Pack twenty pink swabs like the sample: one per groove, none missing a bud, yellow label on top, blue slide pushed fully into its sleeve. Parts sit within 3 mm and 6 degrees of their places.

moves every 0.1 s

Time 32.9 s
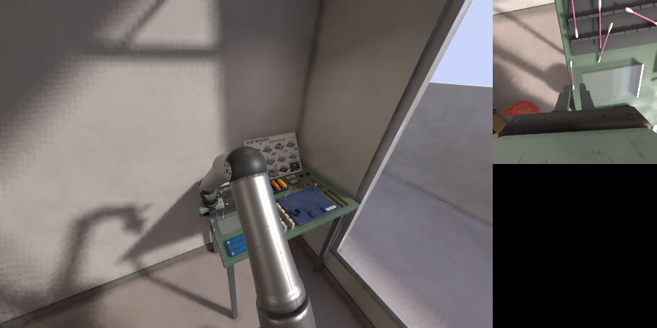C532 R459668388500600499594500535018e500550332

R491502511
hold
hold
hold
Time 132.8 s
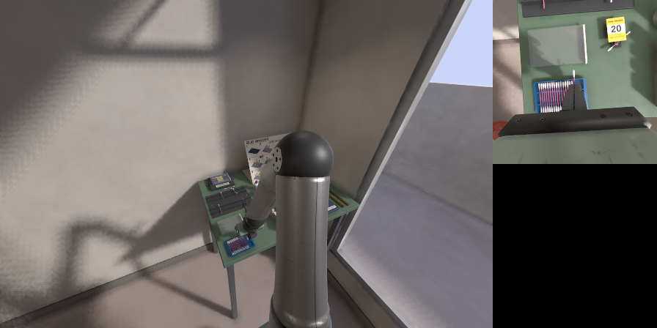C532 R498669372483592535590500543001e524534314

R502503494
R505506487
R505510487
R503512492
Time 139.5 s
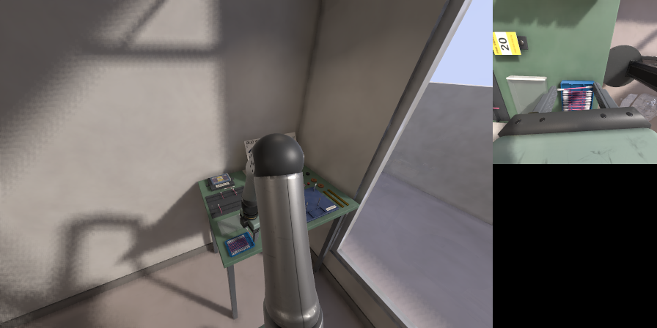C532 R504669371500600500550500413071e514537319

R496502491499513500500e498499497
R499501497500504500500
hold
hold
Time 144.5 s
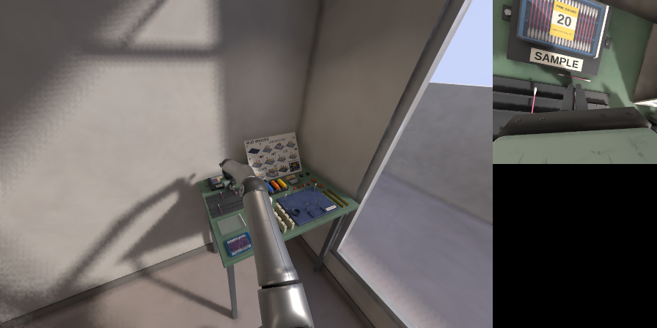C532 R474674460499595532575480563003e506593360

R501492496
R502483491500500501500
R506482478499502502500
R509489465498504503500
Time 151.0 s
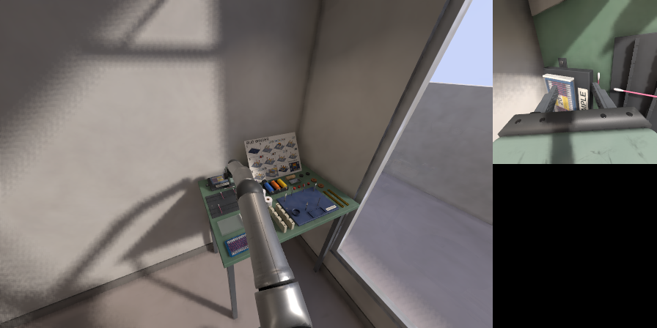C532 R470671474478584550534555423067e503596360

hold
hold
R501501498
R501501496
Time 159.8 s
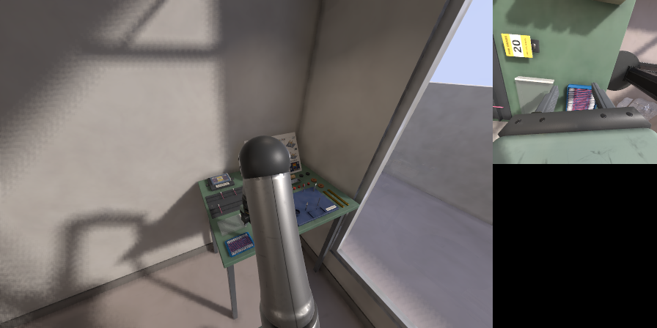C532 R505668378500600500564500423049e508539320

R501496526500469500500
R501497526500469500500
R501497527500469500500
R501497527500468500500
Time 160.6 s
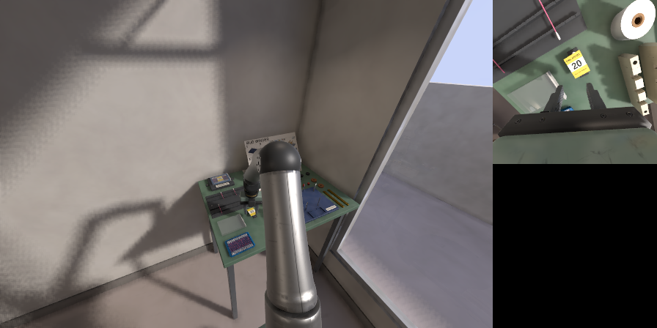C532 R506666401500600500600500509044e518548333

R502501526501470500500
R501502524501473500500
R500502521500478500500
R500502514500487500500
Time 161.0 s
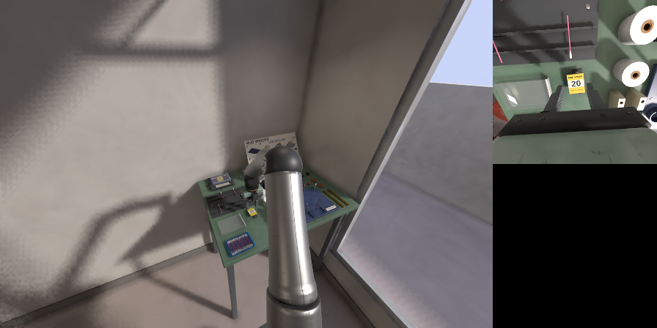C532 R506667411500600500589500545044e522554339

hold
hold
hold
R502509496
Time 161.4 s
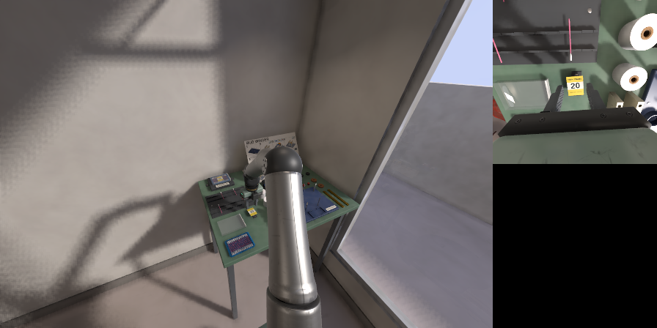C532 R507667412500600500589500546044e523555340

R504518492
R504519494
R502515498
R500508500
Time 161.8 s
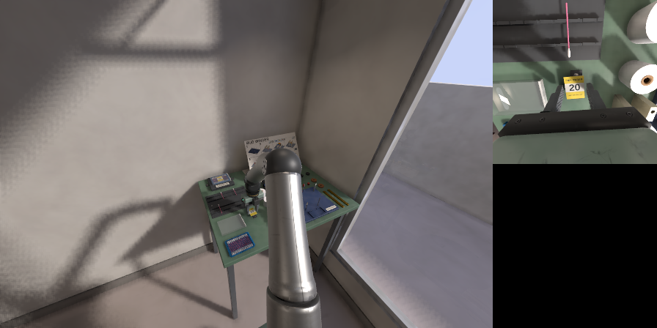C532 R508674410500600500589500546044e523557342

hold
hold
hold
R500501500
R500501500500500500497
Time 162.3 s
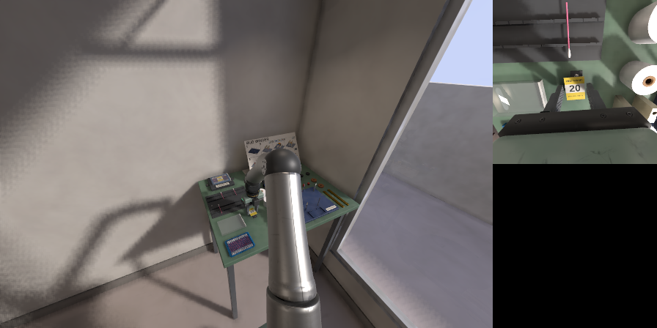C532 R508675410500600500589500546044e523557342

R500501500500500500496
hold
R500500500500500500497
hold
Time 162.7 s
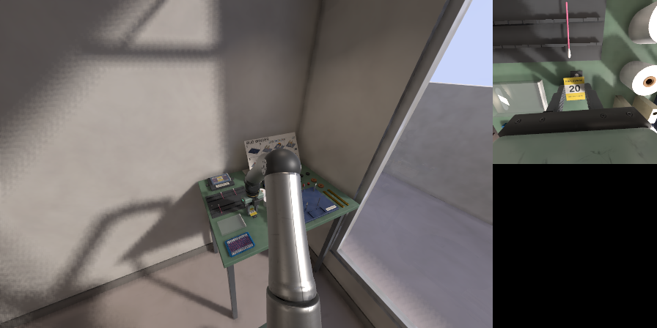C532 R508675410500600500589500546038e523557342

R500500500500500500497
hold
hold
R500500500500500500496
R500500500500500500508
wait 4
R499491498
R498483494
R493482481
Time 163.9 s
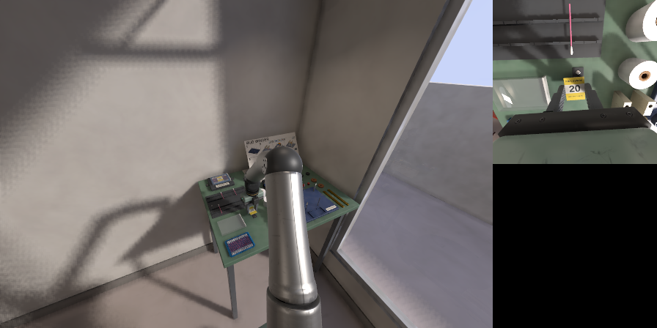C532 R507670407500600500589500546038e523555340

R487487468500501500500
R483492460
R483497456
R482500454499501500500
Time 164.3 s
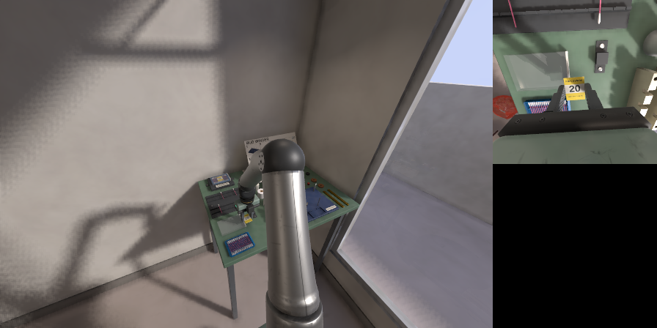C532 R500668389500600501589500545038e519545330

R482500455
R482501458
R484502461500501500500
R488503469
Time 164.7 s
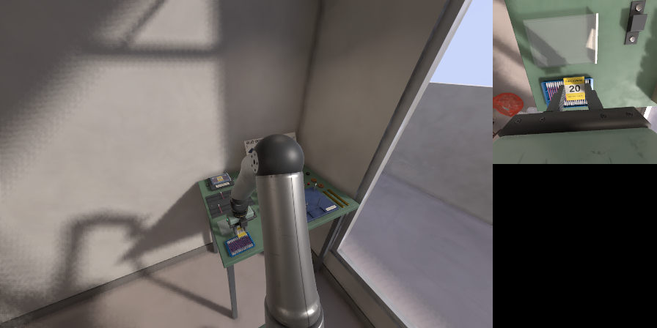C532 R492668372500600501590499543038e515539321

R491503478
R495502489499500500500
hold
hold
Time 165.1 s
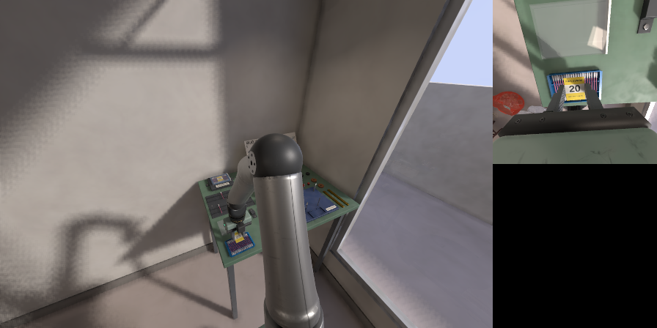C532 R491669367500600500590500543038e513537318

R500500500
R501501499
R503508494
R505515490499500501500
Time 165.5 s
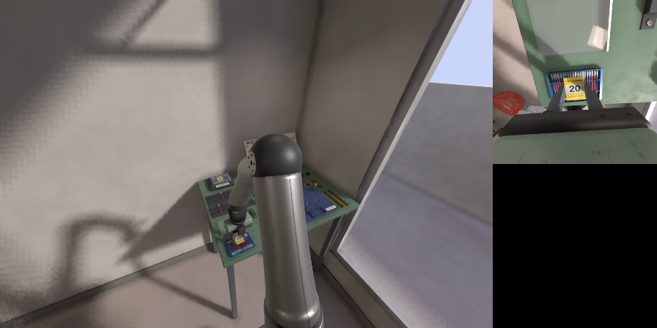C532 R491671366500600500590500543038e513538319

R503516493
R502514497500500500510
R501508498500500500505
hold
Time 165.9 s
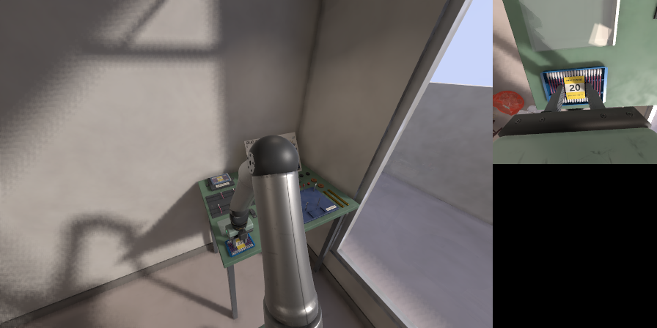C532 R492676364499600499590501543043e513540322

hold
R499500501
hold
hold
hold
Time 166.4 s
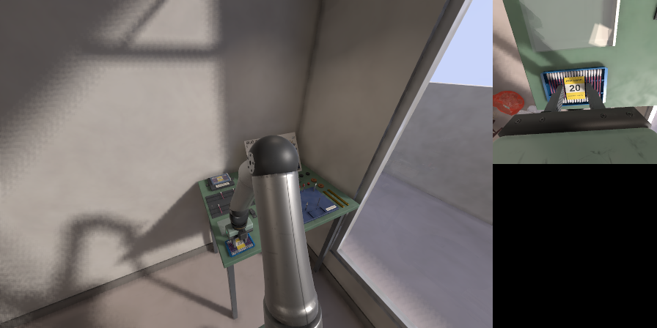C532 R492676364499600499590501543043e513540322

R499491499
R497482498500497500540
R496485497500486500540
R495493498500475500540
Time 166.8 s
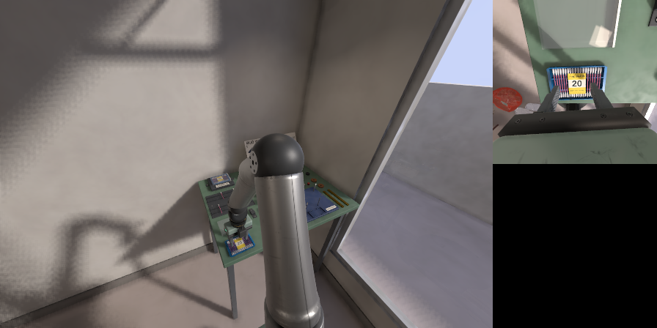C532 R491671364499600499586501552075e514537318

R495497498500470500517
R495498498500470500500
R495498497500470500500
R494499497500470500500
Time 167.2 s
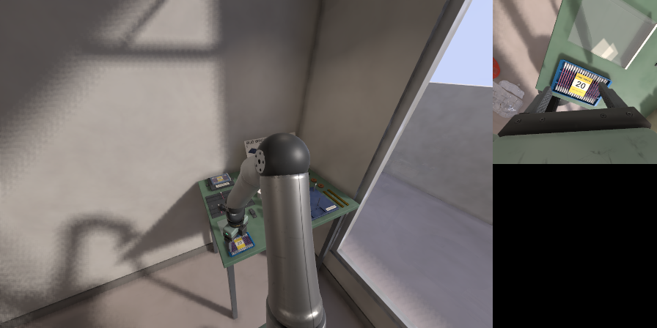C532 R489670362500600499554501584092e517537318

R494499497501470500500
R495499498501470500500
R495499497500470500500
R494500497500470500500
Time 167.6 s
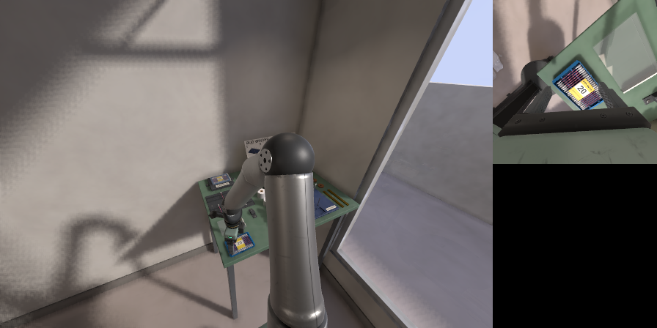C532 R486669361500600500510500599092e519537319

R494500497500470500500
R494500497500471500500
R493500497500474500500
R493500497500479500500
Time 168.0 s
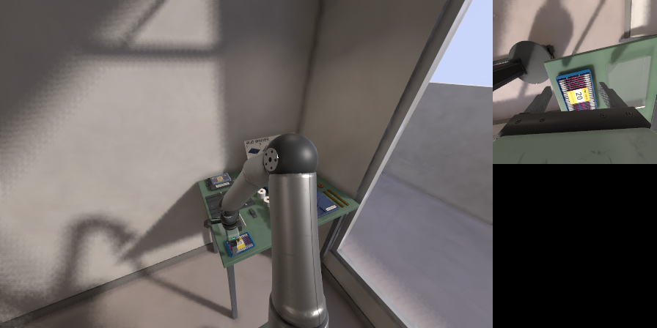C532 R483669360500600500467500594092e521538320

R495500498500488500500
R499500499500496500500
hold
hold
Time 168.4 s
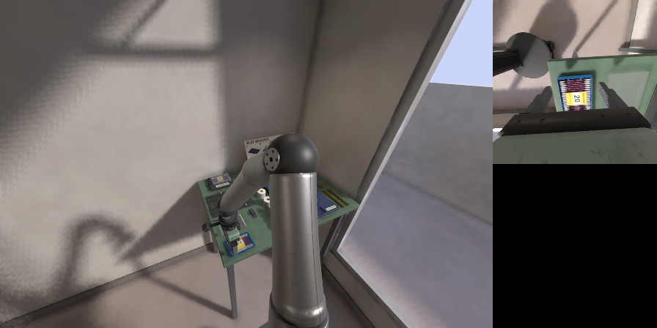C532 R482669359500600500456500590092e521538321

R500510500
R500518500
R499519500
R500515500
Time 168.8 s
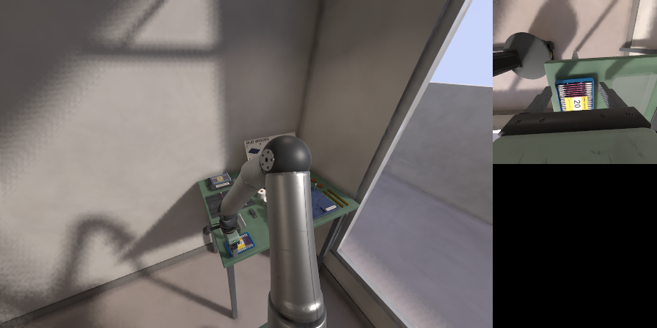C532 R482675359500600500457500590092e519541325

R500508500
hold
R500500500
R500500500500500500497
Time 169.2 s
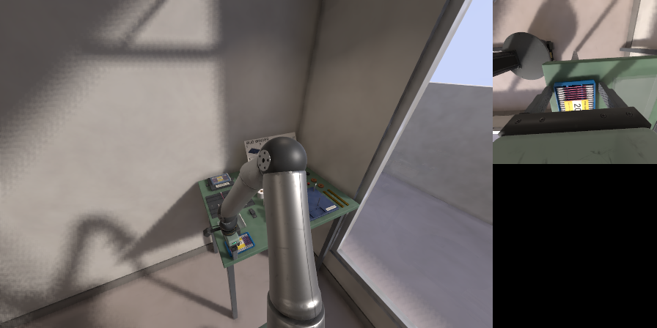C532 R482677359500600500457500590092e519542326

hold
R500500500500500500497
hold
R500500500500500500497
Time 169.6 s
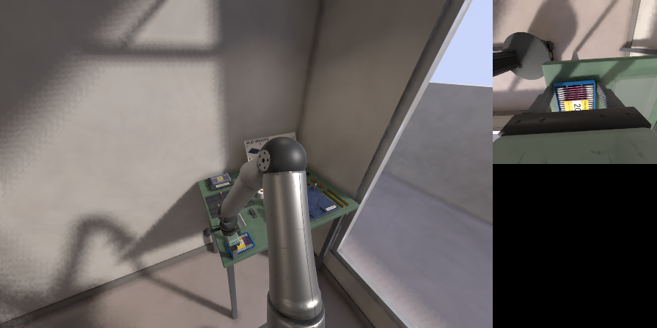C532 R482677359500600500457500590086e519542326

hold
R500500500500500500497
hold
R500500500500500500497
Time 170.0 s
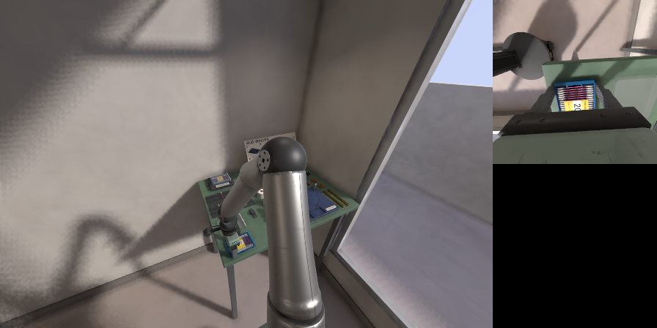C532 R482677359500600500457500590080e519542326

hold
hold
hold
R500495500e505498498
R500491500
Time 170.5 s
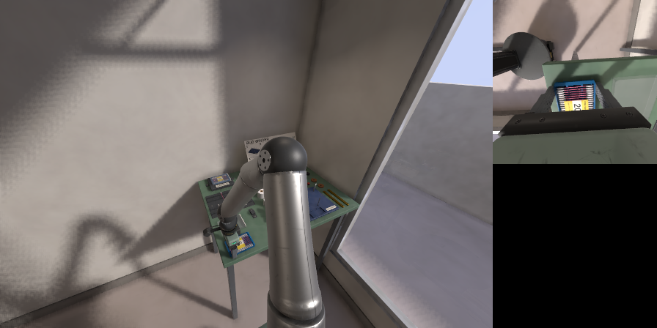C532 R482676359500600500457500590079e519542326

R501489500
R500490500
R500494500
hold
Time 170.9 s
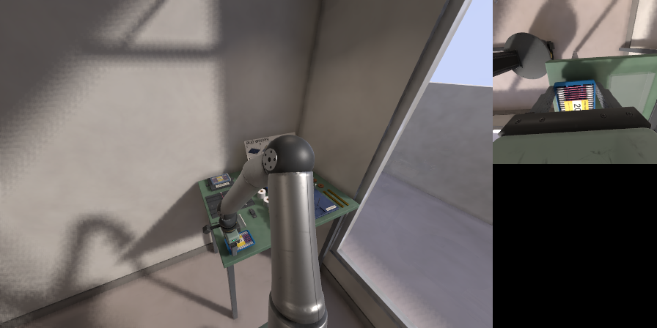C532 R482673359500600500457500590079e521540324

R500500500
hold
R499500500
R493500502
R486500504
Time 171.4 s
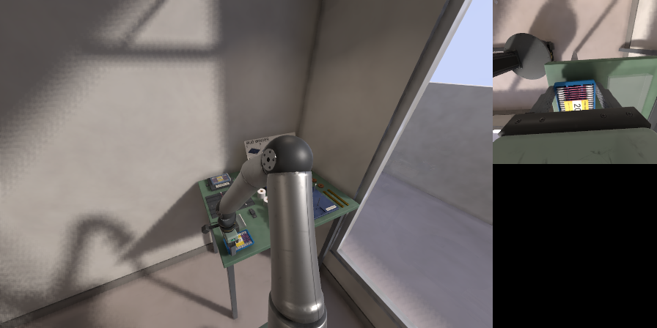C532 R480673360500600500457500590079e520541324

R478500506
R472500508
R464499510
R458500511
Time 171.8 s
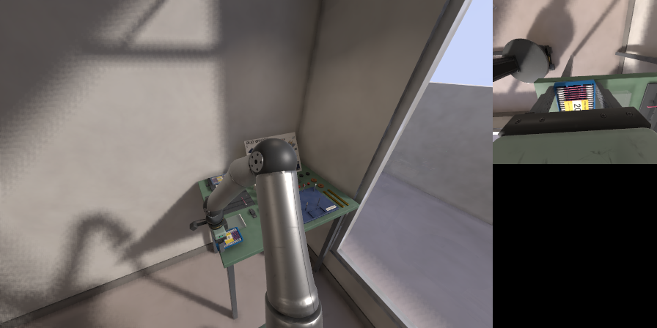C532 R466672364500600500457500590079e514544328

R456500512
R456500512500501500500
R458500511
R461501511
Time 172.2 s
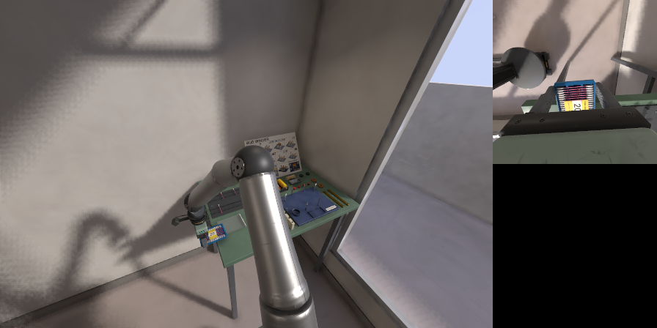C532 R448673369501600500458501591079e504551333

R469505509
R479509507
R492509505
R503507504
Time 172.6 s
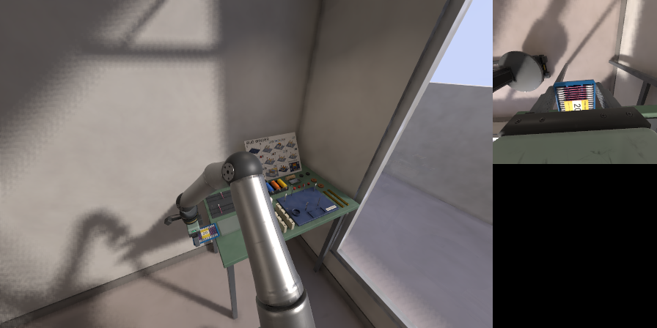C532 R440676371500600500458501591079e498556337

R506504503501500501500
R505502502
R505500503
R506500503
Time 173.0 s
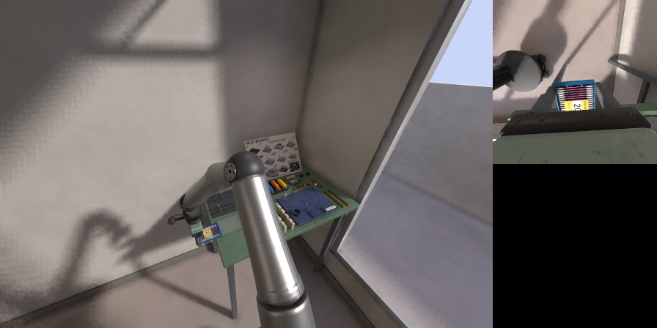C532 R443677373500600500458499591079e499556337

R508500503
R509500504
R510499505
R509500504
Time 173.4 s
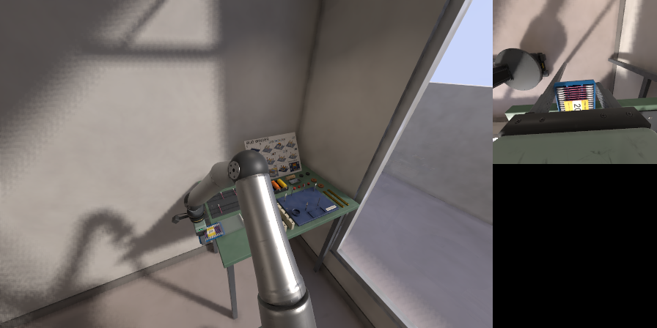C532 R447677374500600500458499591079e501556338

R505500502
hold
hold
hold
R505500502
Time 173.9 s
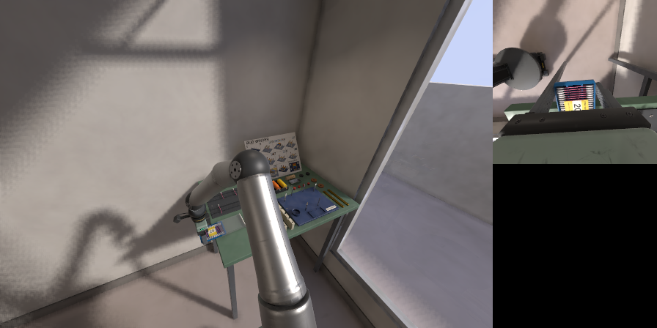C532 R448677375500600500458499591079e502556338

R510500505
R514499507
R517499508
R518500508
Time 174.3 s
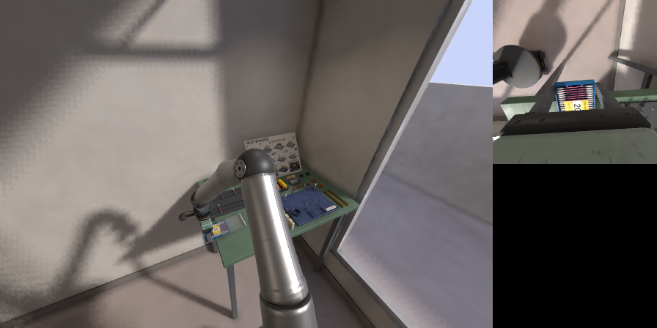C532 R453677378500600500458499591079e506555338

R519500509
R517500508
R515500507
R511500505
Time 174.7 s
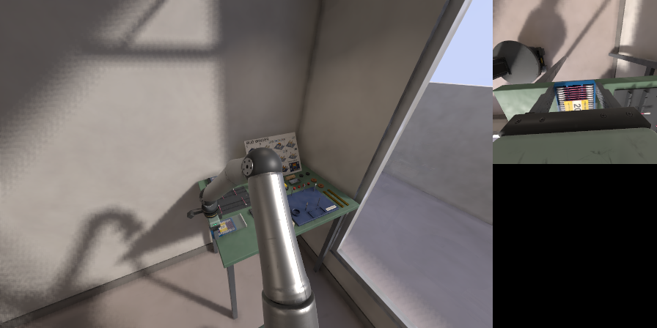C532 R461677381500600500458499591079e510555339

R508500504500500499508
hold
hold
hold
hold
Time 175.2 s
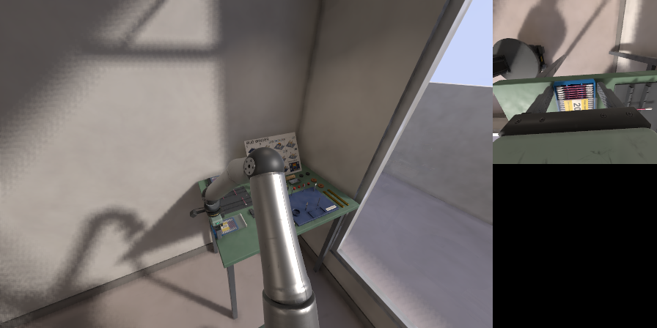C532 R463677382500600500458500591087e511555339

R500500500
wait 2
R496500498501500498500
R491500495502500495500
R486500493504500491500
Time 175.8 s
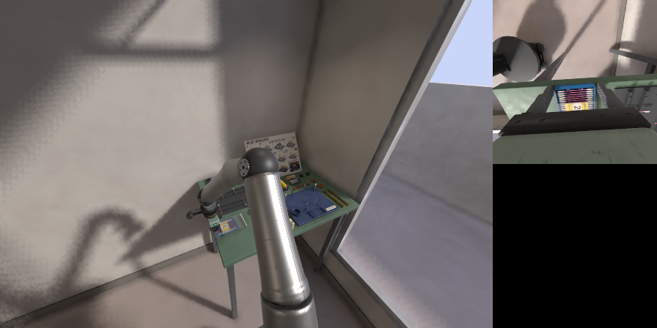C532 R460677381506600503458500591087e508554338

R484500493505500489500
R485500494505500491500
R490500496503500494500
R496500498502500497500
